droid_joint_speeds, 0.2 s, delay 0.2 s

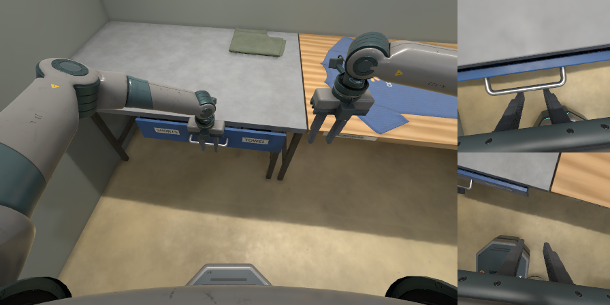R joints 87 54 -90 119 -93 88 -113, 526 -277 906, 0 0 -100, -3 -100 0, 44. L joints 81 16 -118 79 82 -56 60, 657 78 682, 8 -1 -100, -14 -99 0, 44. Torso joints 680. Base. Head 0 54. Camera 129 -2 1395, 58 0 -82, 0 -100 0

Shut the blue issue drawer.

[0.00, 0.00, 0.00, 0.00, 0.00, 0.00, 0.00, 0.66, -0.01, -0.02, 0.02, -0.09, 0.04, -0.01, -0.08, 0.66, 0.000, 0.000, 0.000, 0.00, 0.00, 0.00]
